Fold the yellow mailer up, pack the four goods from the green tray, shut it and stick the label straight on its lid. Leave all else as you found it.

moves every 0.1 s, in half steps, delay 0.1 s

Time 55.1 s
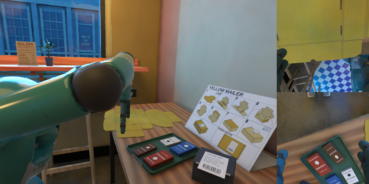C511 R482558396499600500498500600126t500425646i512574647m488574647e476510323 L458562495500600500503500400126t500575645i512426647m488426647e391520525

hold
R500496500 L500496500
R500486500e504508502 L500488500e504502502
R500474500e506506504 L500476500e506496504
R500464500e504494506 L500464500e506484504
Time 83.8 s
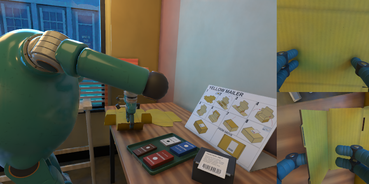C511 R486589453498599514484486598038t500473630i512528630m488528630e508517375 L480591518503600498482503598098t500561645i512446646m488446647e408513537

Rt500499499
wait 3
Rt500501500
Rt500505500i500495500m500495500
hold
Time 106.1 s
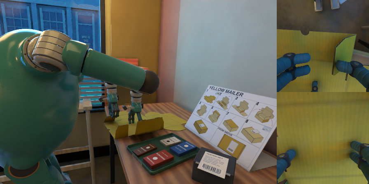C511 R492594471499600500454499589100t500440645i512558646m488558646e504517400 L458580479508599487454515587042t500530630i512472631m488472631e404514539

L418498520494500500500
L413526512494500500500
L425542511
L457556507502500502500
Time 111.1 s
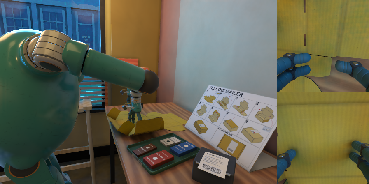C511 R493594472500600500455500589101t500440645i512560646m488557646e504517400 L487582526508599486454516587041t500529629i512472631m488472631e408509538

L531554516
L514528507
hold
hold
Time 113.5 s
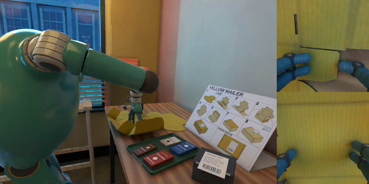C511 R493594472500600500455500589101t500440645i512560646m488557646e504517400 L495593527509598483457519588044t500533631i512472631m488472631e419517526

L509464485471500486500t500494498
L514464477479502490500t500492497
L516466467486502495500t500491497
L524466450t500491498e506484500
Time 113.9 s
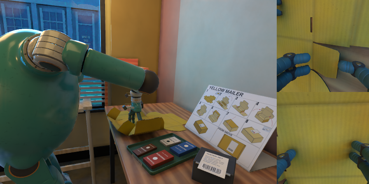C511 R493594472500600501455499590101t500440645i512560646m488557646e504517400 L496585526518592466459538583045t500533630i512472631m488472631e414517530

Rt500504501 L531470436t500492499
Ri500498500m500499500 L535482426
Rt500503500 L535496428t500500504
L531512436504500502500t500503504
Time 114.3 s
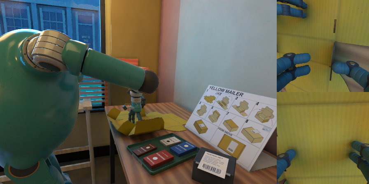C511 R493594471500600501456499590101t500440645i512560646m488557646e504517400 L501577514519591463460541582034t500522625i512472631m488472631e417514529

Rm500499501 L528528440512500505500t500505504
Rt500502501m500500501 L528544448519500509500t500505503
L523554460523500512500t500504502
Ri500498501 L516562471525500512500t500503501
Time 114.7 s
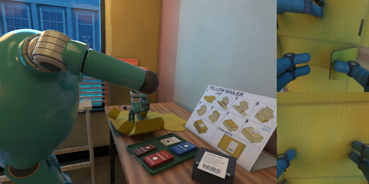C511 R493594471500600501456499590102t500440644i512560646m488557646e504518400 L507582501515594471459533585038t500526630i512472631m488472631e425515520

L513562481523500510500t500503500
L509540489516500505500
L502510498506500502500
L495474514
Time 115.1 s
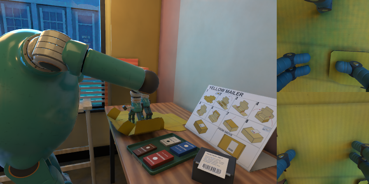C511 R493594471500600501456500590102t500440645i512560646m488557646e504517400 L509593497508599486457516589041t500529629i512472631m488472631e433516506

L488436529500500502500e482460561
L479414547e470448576
L466424552t500499500e460456575
L446454558500500502500t500499499e446472578
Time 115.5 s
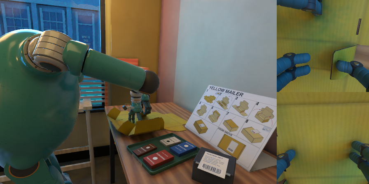C511 R493594471500600501456499590102t500440645i512560646m488557646e504518400 L507581502507599487457515589042t500530630i512472631m488472631e430510516

L427484561e432486581
L419500564502500502500
L417500564504500502500
L419500562504500504500
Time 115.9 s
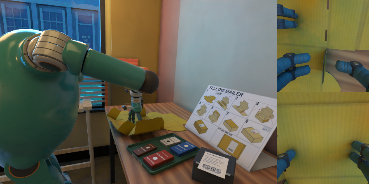C511 R493594471500600501456499590102t500440645i512560646m488557646e504518400 L490575517507599489457513589041t500529629i512472631m488472631e411505537

L421506562
L428522557
L436540551500500502500
L447554544e455512519
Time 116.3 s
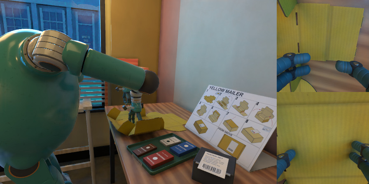C511 R493594471500600501456499590102t500440645i512560646m488557646e504517400 L475576528506599491456511589041t500529629i512472631m488472631e399505544

L455560539
L459558535
L464554531
L479534518
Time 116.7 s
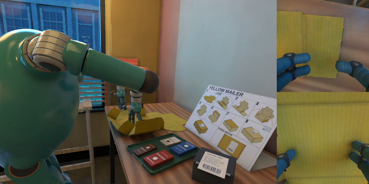C511 R493594471500600501456499590102t500440645i512560646m488557646e504517400 L463589537506599491456510589041t500529629i512472631m488472631e388510548

hold
hold
hold
hold
L504520500
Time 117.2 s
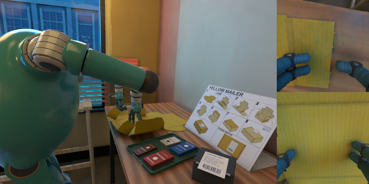C511 R493594471500600501456499590102t500440645i512560646m488557646e504517400 L461592539506599491456510589041t500529629i512472631m488472631e388510548

L506534496
L509528489
L511510483502502500500
L509500487
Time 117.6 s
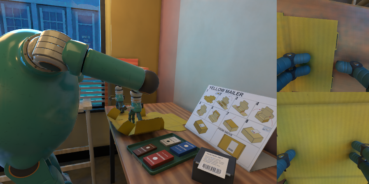C511 R493594471500600501456499590102t500440645i512560646m488557646e504517400 L462596538506599492456510589041t500529629i512472631m488472631e389513547

L505490492498500500500
L507476492494500500500
L509464489492500497500t500497500
L509460485490500495500
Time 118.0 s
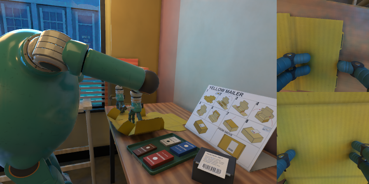C511 R493594471500600501456499590102t500440645i512560646m488557646e504517400 L463593536505599491457510590044t500532630i512472631m488472631e390512547

L512460479486500493500t500494499
L516460471481500491500t500492498
L521460463479500490500t500491497
L526464448479502490500t500489497e504492500
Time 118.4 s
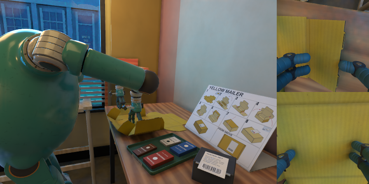C511 R493594472500600501456499590102t500439645i512560646m488557646e504517400 L465583533511598481457522588046t500535631i512472631m488472631e386508549

L533470434480502493500t500488497
L535482428480502493500t500490499
L530498440484502495500
L509514485500500500500
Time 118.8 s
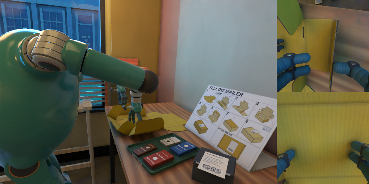C511 R493594471500600501456499590102t500439645i512560646m488557646e504517400 L470576520516594469459535585034t500522626i512472631m488472631e389508547

L488530529516500507500t500503503
L478542551523500512500t500505504
L480540553523500512500t500505503
L480536549519500509500t500504502
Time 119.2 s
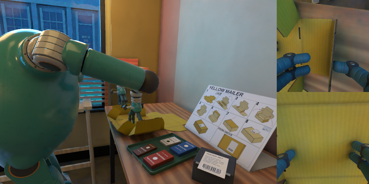C511 R493594471500600501456499590102t500439645i512560646m488557646e504517400 L468582525512597478458525587036t500524629i512472631m488472631e389509547

L483532543516500507500t500503501
L490522527t500502500
L497510510t500501499
hold
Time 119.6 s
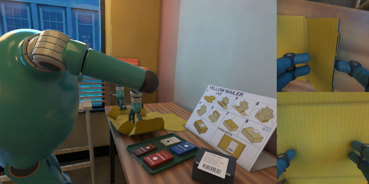C511 R493594471500600501456499590102t500439645i512560646m488557646e504517400 L464588533507599489457513589040t500529630i512472631m488472631e389509547

hold
Lt500496500i500504500m500504500
Lt500495500i500505500m500505500
Li500505500m500505500
L502502502t500497500i500505500m500505500
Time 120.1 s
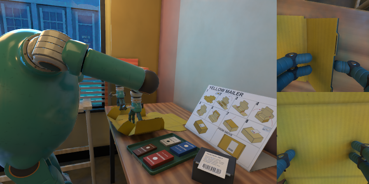C511 R493594471500600501456499590102t500439645i512560646m488557646e504517400 L464588533507599489457513589033t500525630i512475631m488475631e389509547

Li500505500m500505500
Lt500498500i500505500m500505500
Lt500497500i500505500m500505500
Lt500496500i500505500m500505500
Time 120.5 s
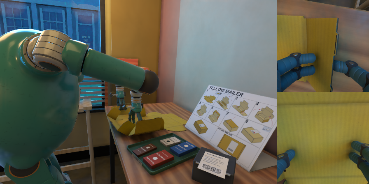C511 R493594471500600501456499590102t500439645i512560646m488557646e504517400 L464588534507599489457513589024t500522630i512482631m488482631e389509547

Lt500496500i500505500m500505500
Lt500496500i500505500m500505500
Lt500496500i500505500m500505500
Lt500496500i500505500m500505500
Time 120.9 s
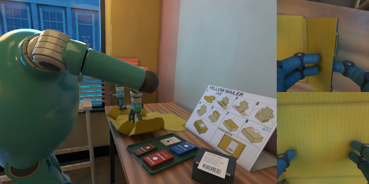C511 R493594471500600501456499590102t500439645i512560646m488557646e504517400 L464588534507599489457513589014t500518630i512487631m488487631e389509547

Lt500496500i500505500m500505500
Lt500500499i500500499m500505500
Lt500494496i500505497m500505497
Lt500487491i500510494m500510493
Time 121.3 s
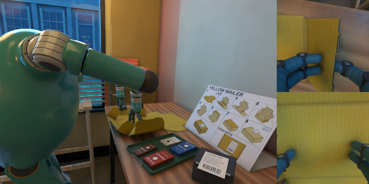C511 R493594471500600501456499590102t500439645i512560646m488557646e504517400 L464588533507599489457513589010t500517631i512490631m488490632e389509547

Lt500481487i500513492m500514490
Lt500483488
Lt500483488i500514492m500514492
Lt500484489
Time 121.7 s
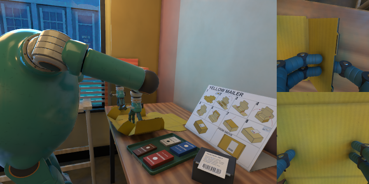C511 R493594471500600501456499590102t500439645i512560646m488557646e504517400 L465587533507599488457514589006t500513629i512491629m488491629e389509547

hold
L500502504i500515492
L507484492504500502500
L514462477506500504500
L518450467508500505500e526468498
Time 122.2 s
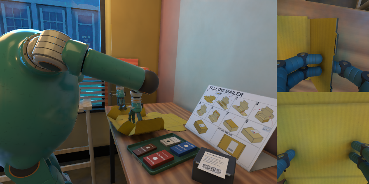C511 R493594471500600501456499590102t500439645i512560646m488557646e504517400 L466585531507599488457513589003t500511628i512491630m488492630e391508547

L521450463508500505500t500488492i500515490e530466496
L523454458508500505500t500488494i500516490m500515492
L526456452510500505500
L528464444510500505500
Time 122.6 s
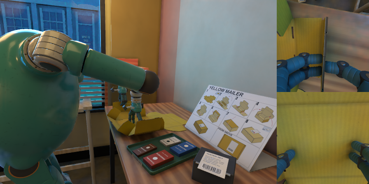C511 R493594471500600501455499590102t500439645i512560646m488556646e504518400 L469574522504600494456508590000t500509626i512494630m488494630e398502545

L531474438510500505500
L533482434508500505500i500516488m500514490
L535490432508502505500
L533496434508502505500
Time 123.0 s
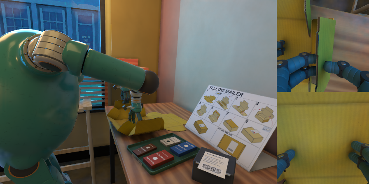C511 R493594471500600501455499590102t500439645i512559646m488556646e504518400 L474569511501600500456500590000t500510626i512493632m488493632e406500541

L528500446506500502500t500488496i500517486m500516488
L507502492500500500500
L485504541492500497500t500489497i500518485m500517487e462494527
L473508566486500495500
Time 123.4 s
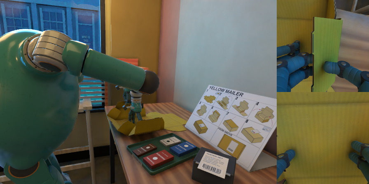C511 R493594471500600501455499590102t500439645i512560646m488557646e504518400 L478567504499600505456495590001t500510626i512492632m488492632e412499537

L471512568484500495500
L473520562484502495500
L478522555486502495500
L488516533
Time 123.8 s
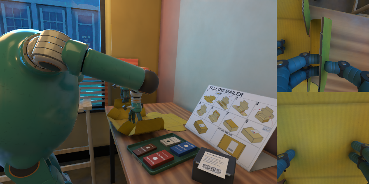C511 R493594471500600501455499590102t500439645i512560646m488557646e504517400 L472569517503600496457505590000t500510627i512495630m488495630e399500545

L497508512
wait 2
Lt500494498i500508494m500507495
Lt500500499i500501500m500501500
Lt500502500i500499500m500499500
Lt500503500i500497500m500497500
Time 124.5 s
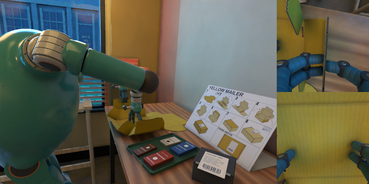C511 R493594471500600501455499590102t500439645i512560646m488557646e504517400 L470570520504600494457508590000t500511628i512495630m488495630e398501545

Lt500504500i500496499m500496499
Lt500509502i500489500m500489500
Lt500515502i500482501m500482501
Lt500515501i500482501m500482501
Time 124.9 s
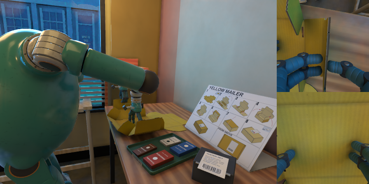C511 R493594471500600501455499590102t500439645i512560646m488557646e504517400 L470570520504600494457508590009t500516628i512490630m488490630e398501545

hold
Lt500503500
L500484506498500500500
L497452514494500498500
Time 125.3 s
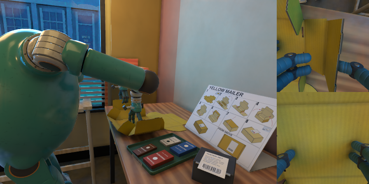C511 R493594471500600501455499590102t500439645i512560646m488557646e504517400 L470570520504600493457508590041t500530629i512472631m488473631e397500546

L517442511495500492500
L556464498497500486500
L587490488499502480500
L599504483502502478500
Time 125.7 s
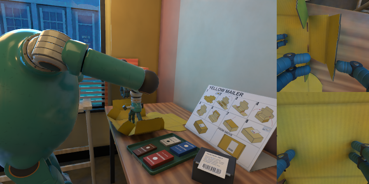C511 R493594471500600501455499590102t500439645i512560646m488556646e504517400 L475561521510599491458513590041t500529629i512472631m488472631e397497546

L602508481502500478500e552510470
L602508481502502476500
L601510483502502476500
L602512481502500476500
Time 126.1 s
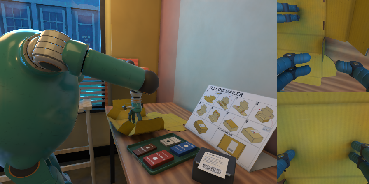C511 R493594471500600501455499590102t500439645i512560646m488557646e504517400 L499561517528596491462519590041t500529629i512472631m488472631e412501537

L593528487503500480500
L579556496505500486500
L556580502507498492500
L534592506508498499500
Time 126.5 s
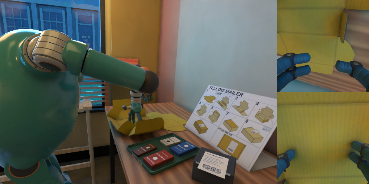C511 R493594471500600501455499590102t500439645i512560646m488557646e504517400 L516567514539592493464522591041t500529629i512472631m488472631e420506529

L515592509508498503500
L506584504510496503500
L502562502508496503500
L502530500
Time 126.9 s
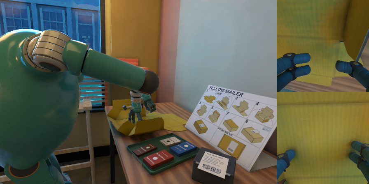C511 R493594471500600501455499590102t500439645i512560646m488556646e504518400 L520587515538593501462515591041t500529629i512472631m488472631e426516518

hold
hold
hold
L484490495498500498500e482486533
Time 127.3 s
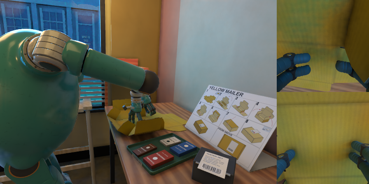C511 R493594471500600501455499590102t500439645i512560646m488557646e504517400 L520589515538593501461514591041t500529629i512472631m488472631e426517517

L467474488494502498500
L459462485492504497500
L463460483490504497500
L459464481488504497500
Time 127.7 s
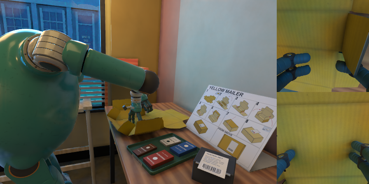C511 R493594471500600501455499589102t500439645i512560646m488557646e504517400 L513581512541591496464519591041t500530630i512472631m488472631e418512529

L455470479488502497500
L450476476488502497500
L448484474488504497500t500499500
L444496474488504497500t500499500
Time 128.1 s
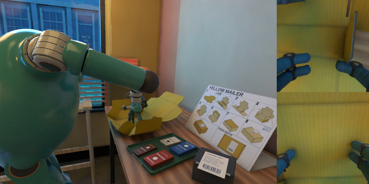C511 R492594471500600501454499589102t500439645i512560646m488557646e504517400 L505575508543589490467526591041t500529629i512472631m488472631e411510536

L444506474488502497500
L446516476488502499500
R500528494 L449524478488502499500
R502510498496504500500 L469522486492502499500
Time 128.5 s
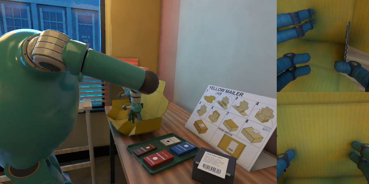C511 R492594471500600501454499589102t500439645i512560646m488557646e504517400 L493574503545587482471533590038t500527628i512472631m488472631e400511542

R504494500496508500500 Lt500503502
R506492502498506500500 Lt500504503
R504492502t500499500m500501500 Lt500505503
Rt500499500 Lt500506503
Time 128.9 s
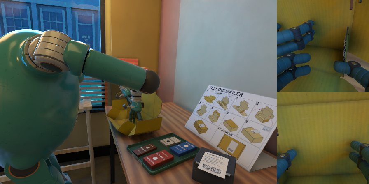C511 R493592471500600500457500590099t500442646i512559647m488557647e505517400 L491575502546587481471535589037t500526628i512472631m488472631e397512544

hold
Lt500505503
hold
R500506502
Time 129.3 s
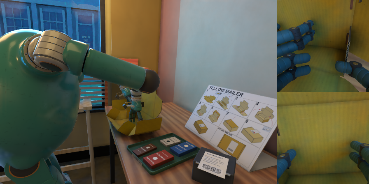C511 R493592471500600499457500590100t500441646i512558647m488558646e504517400 L491574502546587481471535589040t500529629i512472631m488472631e397512544

R500508502 Lt500504503
hold
hold
hold
R500472500t500509500i500492500m500491500 L498518500
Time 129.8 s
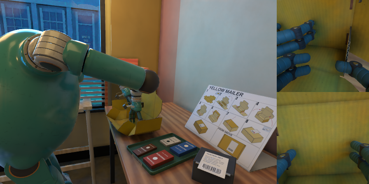C511 R493592472500600499457501590100t500441646i512558647m488558646e504517401 L491574502546587481471535589040t500529629i512472631m488472631e397512544

R500440498t500512500i500488500m500488500e512462495
R506422496502500498500i500488500m500488500 Lt500505503
R513426489502500494500t500506500i500488500m500488500
R524438478507498486500t500504500i500488500m500488500
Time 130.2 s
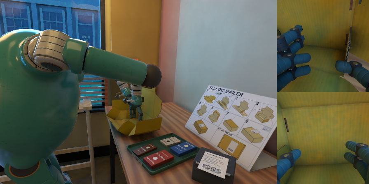C511 R494580471501600501457500590077t500452646i512547647m488545647e507508398 L490574501546587481471535589040t500529629i512472630m488472631e397512544

R537458463510500477500t500504500i500488500m500488500
R539478455512502471500t500507500i500488500m500488500
R540494453514504469500t500508500i500488500m500488500
R537510455514506469500t500511500i500488500m500488500 L500516502
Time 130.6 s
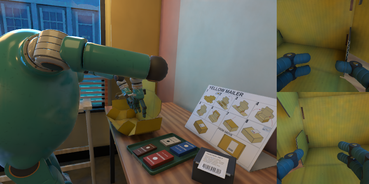C511 R500571464517598507458501591060t500456646i512534647m488533647e510504389 L490574501546587481471535589040t500529629i512472631m488472631e397512544

R533518460512506469500t500512500i500488500m500490500
R524532476510506473500t500512500i500495500m500495500
R517544491510508477500t500512500i500495500m500496500
R510550503507508480500t500503499i500497499m500497499
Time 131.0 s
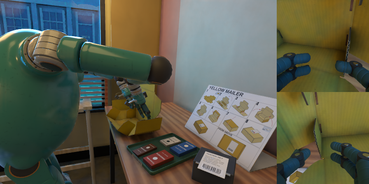C511 R508576456540590516462501593032t500472646i512521647m488521647e511508379 L490574501546587481471535589040t500529630i512472631m488472631e397512544

R508548507505506484500t500510497i500489497m500490497
R504532504505504490500t500502500i500499500m500499500
Rt500510497i500494498m500495498
R500502500500500500500t500500501i500504501m500504501
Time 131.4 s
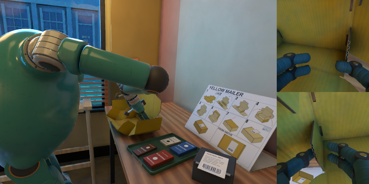C511 R509583457550585517466500594018t500479644i512515645m488515645e509513381 L490575501546587481471535589040t500529630i512472631m488472631e397512544

Rt500500501m500504501
hold
Rm500502501
hold
